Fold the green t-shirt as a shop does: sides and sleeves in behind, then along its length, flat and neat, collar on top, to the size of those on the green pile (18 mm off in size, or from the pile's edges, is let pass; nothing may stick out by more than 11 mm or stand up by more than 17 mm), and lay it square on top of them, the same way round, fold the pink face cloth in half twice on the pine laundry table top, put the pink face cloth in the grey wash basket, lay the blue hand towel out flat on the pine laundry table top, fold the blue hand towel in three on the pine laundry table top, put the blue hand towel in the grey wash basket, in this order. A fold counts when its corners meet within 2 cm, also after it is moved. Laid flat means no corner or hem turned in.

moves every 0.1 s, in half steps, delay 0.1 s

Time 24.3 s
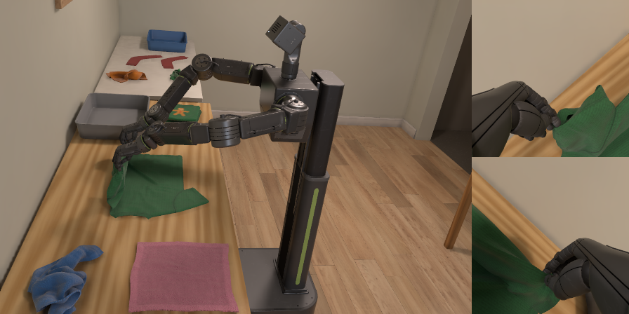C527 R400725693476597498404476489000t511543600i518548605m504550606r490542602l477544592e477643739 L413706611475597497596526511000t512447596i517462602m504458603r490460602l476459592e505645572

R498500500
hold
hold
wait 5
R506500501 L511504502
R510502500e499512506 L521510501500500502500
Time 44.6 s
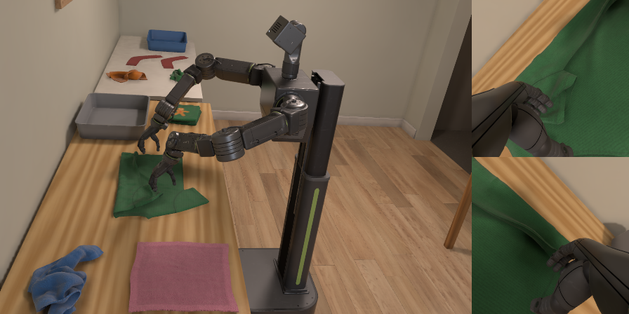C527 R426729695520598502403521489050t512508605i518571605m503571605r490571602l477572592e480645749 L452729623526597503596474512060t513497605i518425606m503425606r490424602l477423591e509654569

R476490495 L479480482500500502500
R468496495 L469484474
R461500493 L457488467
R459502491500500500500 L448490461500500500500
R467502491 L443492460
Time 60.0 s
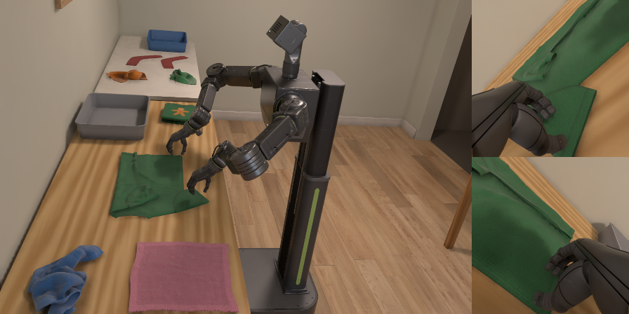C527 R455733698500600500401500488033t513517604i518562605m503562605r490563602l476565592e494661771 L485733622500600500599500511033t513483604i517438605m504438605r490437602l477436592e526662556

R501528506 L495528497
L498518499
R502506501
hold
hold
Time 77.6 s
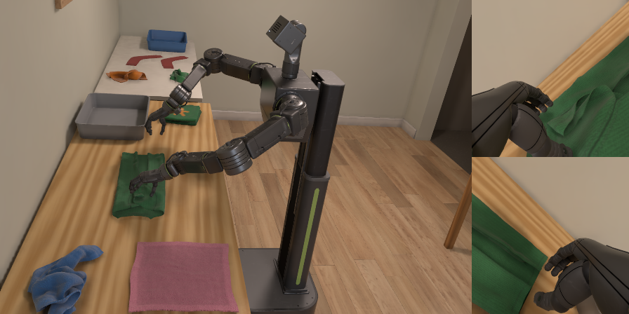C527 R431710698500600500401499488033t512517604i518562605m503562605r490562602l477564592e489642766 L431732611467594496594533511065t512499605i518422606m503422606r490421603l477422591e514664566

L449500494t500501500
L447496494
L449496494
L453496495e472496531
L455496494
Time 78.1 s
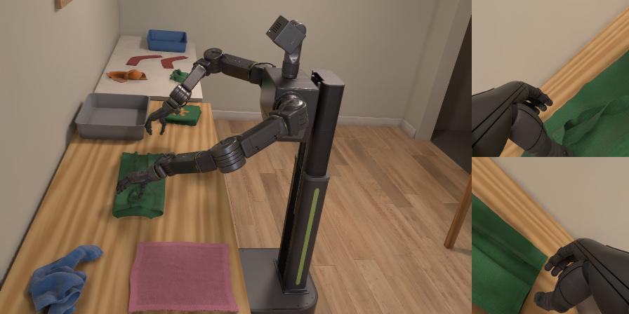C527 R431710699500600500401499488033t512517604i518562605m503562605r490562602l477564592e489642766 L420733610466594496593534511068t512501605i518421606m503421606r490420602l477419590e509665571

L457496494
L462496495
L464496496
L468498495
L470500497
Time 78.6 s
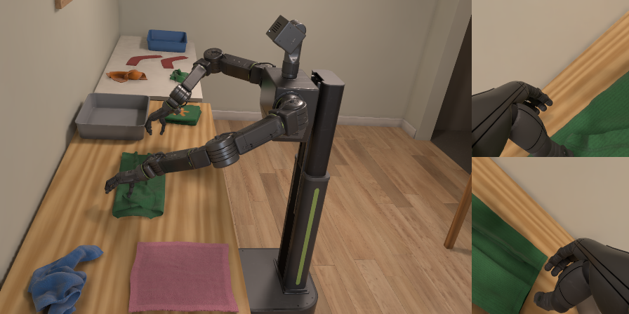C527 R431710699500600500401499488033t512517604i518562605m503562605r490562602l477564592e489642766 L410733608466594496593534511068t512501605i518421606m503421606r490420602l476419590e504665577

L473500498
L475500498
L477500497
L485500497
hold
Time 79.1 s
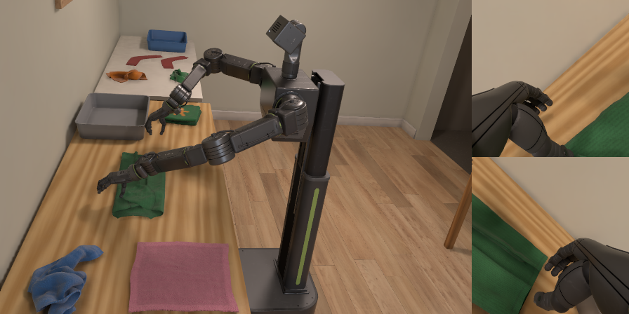C527 R431710699500600500401499488033t512517604i518562605m503562605r490562602l477564592e489642766 L403733608466594496593534511068t512501605i518421606m503421606r490420602l476419590e501666583

hold
hold
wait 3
L503498497
hold
hold
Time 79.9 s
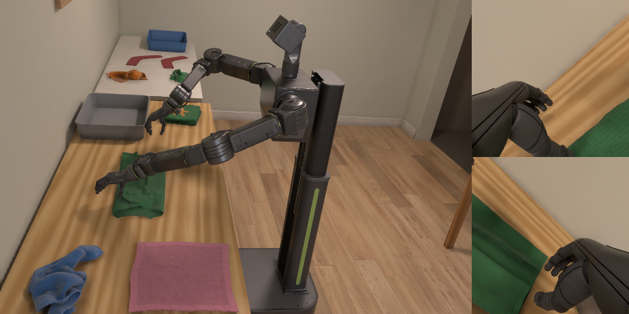C527 R431710699500600500401500488033t512517604i518562605m503562605r490562602l477564592e489642766 L402733608466594496593534511068t512501605i518421606m503421606r490420602l476419590e501666584

hold
R486484503501508496500 L504480501499500496500
R472470505501516494500 L509460502500500492500e494458491
R461460507500520492500 L511442502501500487500e493440487
R457458510502522491500r500501500 L517436502503502485500t500499500i500501500r500501500l500501500
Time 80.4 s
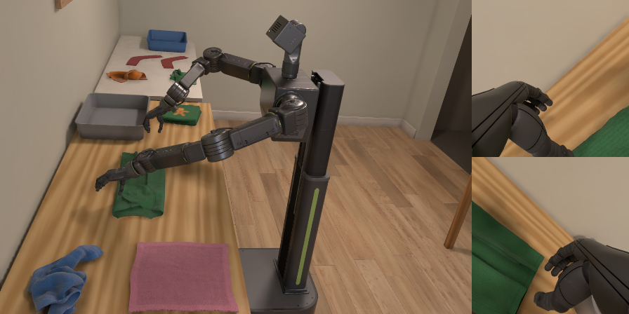C527 R428707699502600500400502494033t512517604i518562605m503562605r490562602l477564592e488641765 L403729608469595496594531511068t512501605i518421606m503421606r490420602l476419590e500663583

R458460512502524491500 L522428505502504483500t500496501m500501500l500502501
R460464514500524492500t500499500i500501500m500501500l500501500 L530426505500508482500t500499500i500500499m500502500
R462468515500524492500 L537422510499514480500i500498500m500500499r500503500l500502501
R465470517500522492500t500498500i500502500m500502500r500501500l500502500 L546424512499522478500t500496500i500501500m500501500r500504500l500503501
R469474516501520494500m500501500l500501500 L554428518499530478500t500501500i500503500m500502500r500501500l500501501e519432475
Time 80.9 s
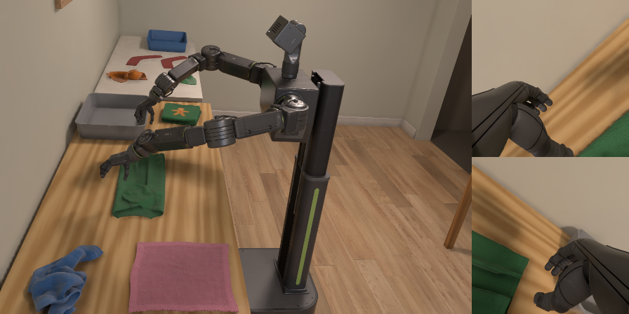C527 R419699702510600499401510512034t512516604i518563605m503563605r490563602l477565592e485637759 L409713609482598498598518506066t512499605i518420606m503422605r490422602l476422591e501648577

R473480517499518494500t501498500i500502500m500502500r500502500l500502500 L556434520499534480500t500495500i500507500m500505500r500504500l500504501e521438476
R479484515499516496500m500501500 L558442519500536482500t500493500i500509500m500505500r500504500l500506501
R485488514500512498500t500498500i500502500m500502500r500502500 L556450520500536484500t500491500i500506500m500507500r500507500l500505500
R492492510500508500500m500501500l500501500 L552460521499534486500t500492500i500504500l500501499
R496496509500506500500t500499500 L547470518499532488500t500499500i500504500m500505500r500505500l500499498
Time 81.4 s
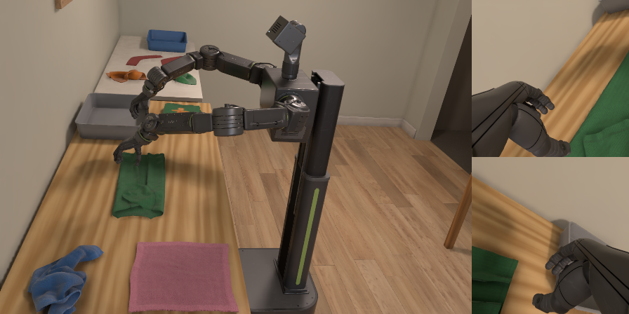C527 R413695705514599497404514524039t513514604i518565605m503565605r490565602l477567592e483636755 L421700613496600500598504480049t512491605i518430606m504429605r490429602l477431593e507635571

R499498506 L531480511500522492500t500499500i500504500m500505500r500504500
Li500501500m500501500l499501498
R502498501 Lt501492499i500503500m500502500
L502500501t500498500i500501500l500501500
Lt500495499i500504499m500503499
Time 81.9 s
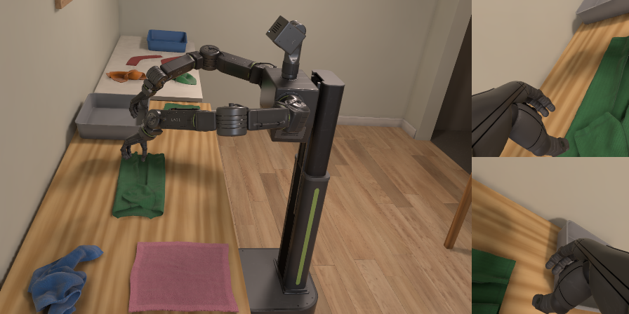C527 R412695706514599497405514526040t513513604i518566605m503566605r490566602l477568592e483636755 L426697615500600500595500468040t513486605i518434606m504433605r490434602l477432591e510634568

Lt500502500i500500499m500501500
Li500499500 B501502494
B503505484
B506509473
B508513462
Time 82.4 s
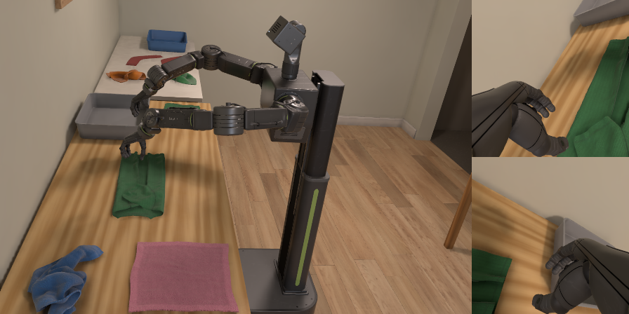C527 R413695710513599496405514529040t513513604i518566605m503566605r490566602l477568592e485636756 L424697618500600500594500465040t513487605i518434605m504435605r490434602l477432592e507634569

B510516452
B512518443
B514521436
B516523430
L502498500 B517524426
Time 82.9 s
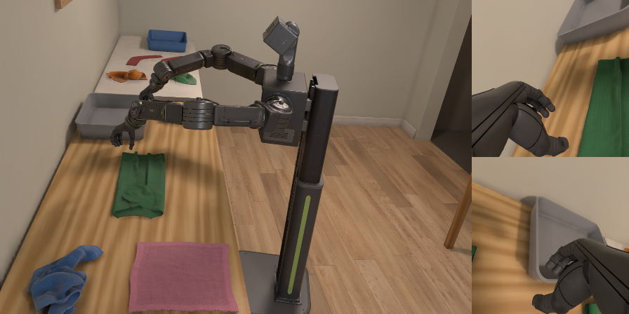C527 R418695733512599494413514548040t513513604i518566605m503566605r490566602l477568592e496636762 L410697641500600500585500447040t513487605i518434605m504435605r490434602l477432592e483634574

B518524423
B518525421
B517525422
B517524424
B516523428
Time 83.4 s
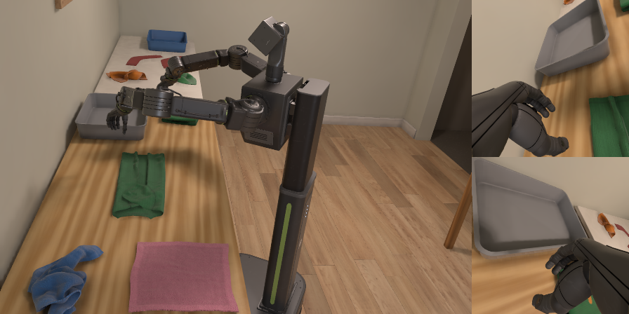C527 R433695762510599490431514571040t513513604i518566605m503566605r490566602l477568592e516636768 L398697676501600500566500425040t513487605i518434605m504435605r490434602l477432592e450634592

B515521434
B513519441
B511516449
B509513459
B506510470
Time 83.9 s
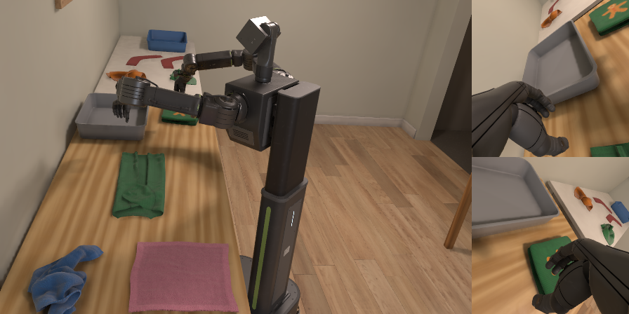C527 R450695782508599488449514585040t513513604i518566605m503566605r490566602l477568592e534636769 L397697706501600500547500412040t513487605i518434605m504435605r490434602l477432592e427634613

B504507480
hold
hold
hold
hold
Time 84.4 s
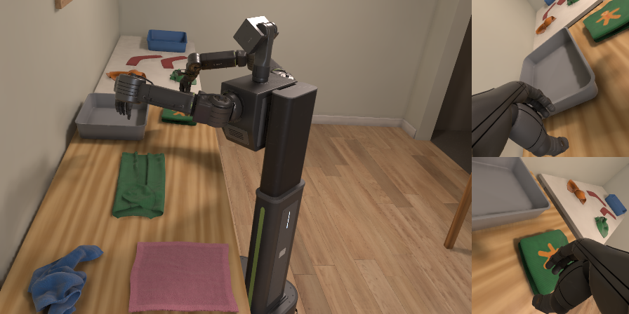C527 R454695785507599488453514587040t513513604i518566605m503566605r490566602l477568592e538636768 L397697712500600500543500410040t513487605i518434605m504435605r490434602l477432592e422634619

hold
hold
R505498497498504500500 L505498497500508500500
R509496494498508499500 L509498496498514500500
R514494490496510499500 L511496493498520500500
R516494488496512499500e500488498 L511496493496524499500
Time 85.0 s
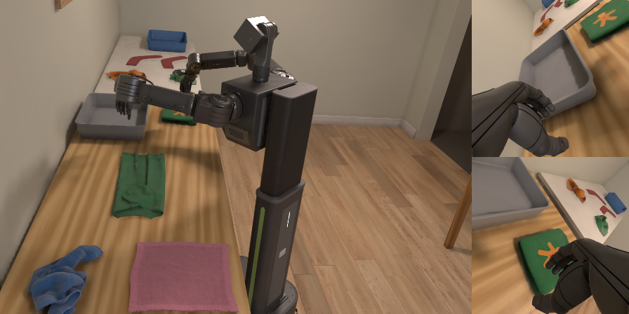C527 R455695785507599487455515588040t513513604i518566605m503566605r490566602l477568592e538636768 L398697712500600500539499408040t513487605i518434605m504435605r490434602l477432592e422634619

R518494488496514499500e500484498 L513496493496530499500
R518494488495516497500e499482496 L515496494496534499500
R519494485493516497500e497482497 L517496492496536499500
R519494485493518497500e499482496 L519498491496538499500
R521494485493518497500e499482496 L519496491496538501500
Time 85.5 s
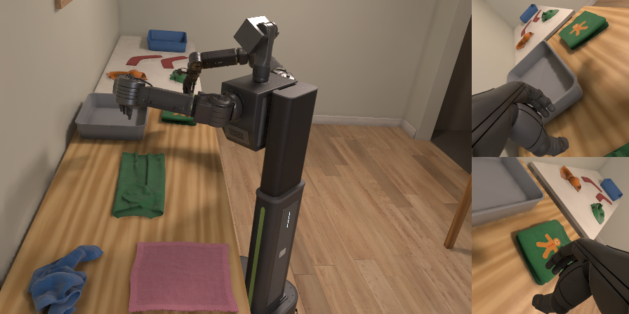C527 R458694782507598483465519592040t513513604i518566605m503566605r490566602l477568592e539632768 L400697710500600496517496402040t513487605i518434605m504435605r490434602l477432592e421636618

R522494487493518497500e499484496 L517496492496536501500
R520494487493516497500e499486496 L515496492496532499500
R516494488493514497500e499486496 L513496493496528499500
R514496490496512499500e497486497 L513498493496524499500
R512496491496510499500e499486496 L511498495498520500500
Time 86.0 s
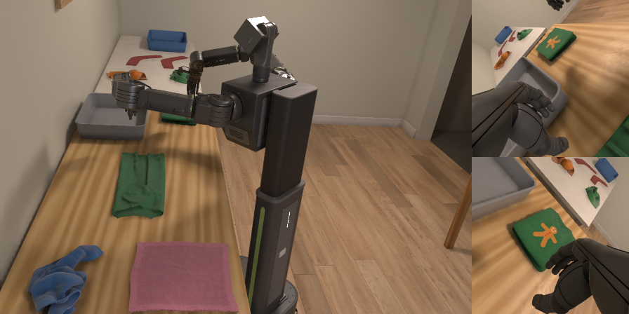C527 R462693779505597476477524594040t513513604i518566605m503566605r490566602l477568592e540628767 L404696709499600493490493401040t513487605i518434605m504435605r490434602l477432592e421639618

Re495494497 L509498496498514500500
hold
L502498500
hold
hold
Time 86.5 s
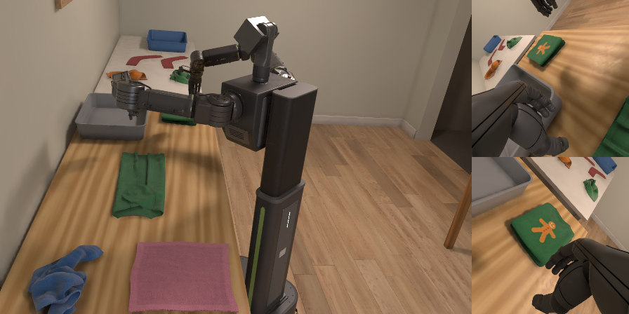C527 R463692778505597474482526595040t513513604i518566605m503566605r490566602l477568592e540626767 L405696708498600491480491402040t513487605i518434605m504435605r490434602l477432592e421640619

hold
B497503500
B491510500
B485517500
B479523501
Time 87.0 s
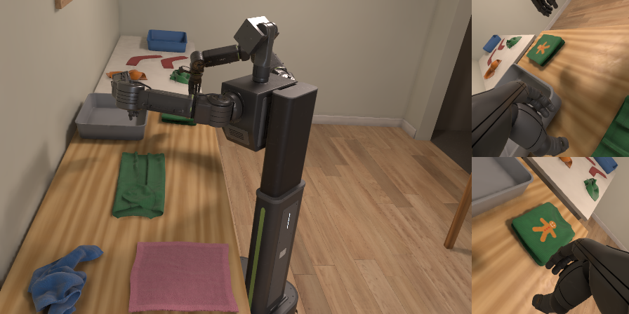C527 R463693777505596474482527595040t513513604i518566605m503566605r490566602l477568592e541626764 L405696707498600491481491402040t513487605i518434605m504435605r490434602l477432592e421640617

B474529501
B468535501
B464540501
B460544501
B458548501
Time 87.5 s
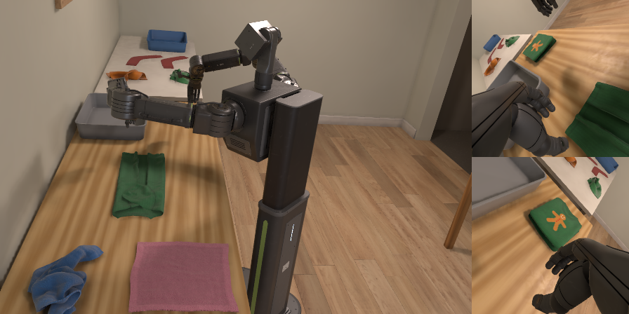C527 R464692753505596474481526595040t513513604i518566605m503566605r490566602l477568592e542626742 L406696683498600491481491402040t513487605i518434605m504435605r490434602l477432592e422640594

B456550501
B454551501
B453552501
B453552501
B455550501
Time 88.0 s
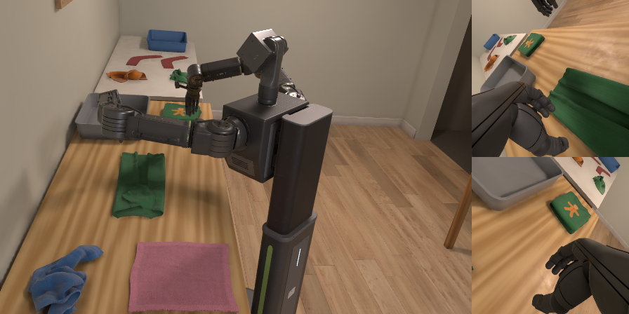C527 R465692716505597474481526595040t513513604i518566605m503566605r490566602l477568592e543626706 L407696646498600491481491402040t513487605i518434605m504435605r490434602l477432592e424640557

B457548501
B460545501
B463541501
B467536501
B472531501
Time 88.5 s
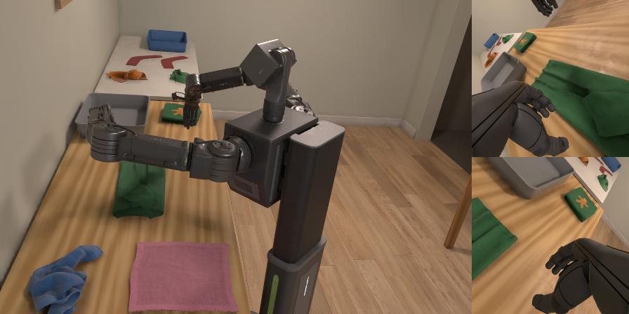C527 R466692682505597475481526595040t513513604i518566605m503566605r490566602l477568592e544626672 L409696611498600492482491402040t513487605i518434605m504435605r490434602l477432592e426640523

B477525501
B483519501
B489512500
hold
hold
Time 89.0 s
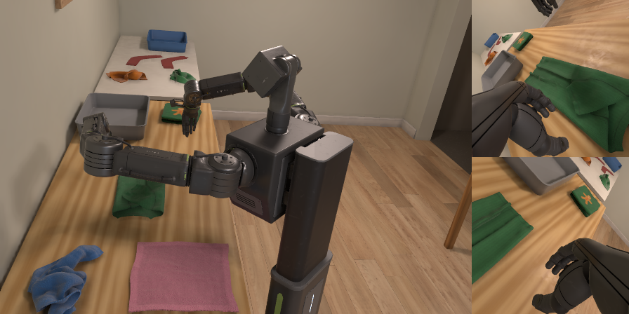C527 R467692665505597475480526595040t513513604i518566605m503566605r490566602l477568592e544626655 L410696594498600492482492402040t513487605i518434605m504435605r490434602l477432592e427640506

hold
hold
hold
hold
hold
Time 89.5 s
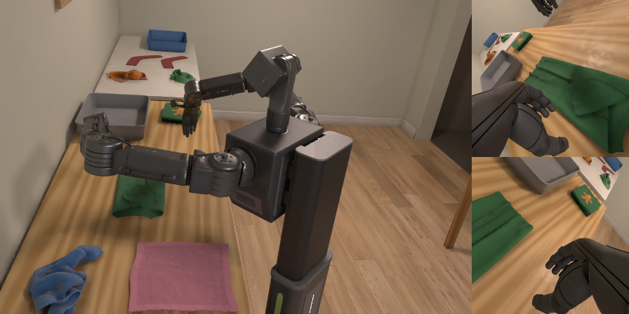C527 R467692665505597474480526595040t513513604i518566605m503566605r490566602l477568592e545626655 L410696595498600491482491402040t513487605i518434605m504435605r490434602l477432592e427640506

hold
hold
R498504482502498501500e488494495 L503504497l500501500
R494510465504496501500i500499500m500499500l500499500e481484488 L505508497i500501500r500501500
R490514449504494501500e476482485 L507512494502502500500
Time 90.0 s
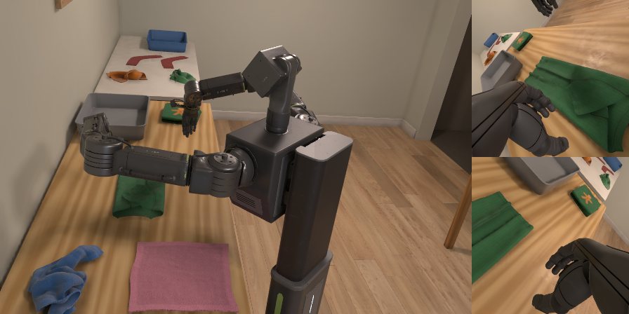C527 R467693665505597475480526595040t513513604i518566605m503566605r490566602l477568592e545626655 L410696594498600491482491402040t513487605i518434605m504435605r490434602l477432592e427640506

R489516445505494503500t500501500r500499500 L507514494t500499500l500501500
R488520439505494503500 L507516494504502499500i500501500m500501500
R487522435507492503500l500499500 L507518496r500501500
R485524428507490503500t500501500i500499500m500499500 L507520496502502500500i500501500
R483526422507490503500r500499500 L509522494502504500500t500499500r500501500l500501500
